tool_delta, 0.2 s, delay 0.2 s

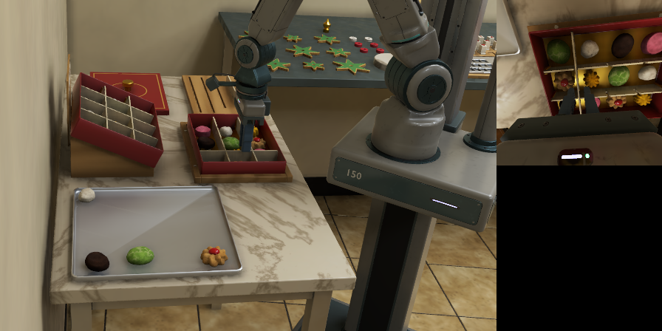R 64 713 1438, 0 100 0, -19 0 98, 18. Base. Camera 755, 5 47 88, 100 -10 0

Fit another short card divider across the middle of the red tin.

R493570469500499524500 B500500500
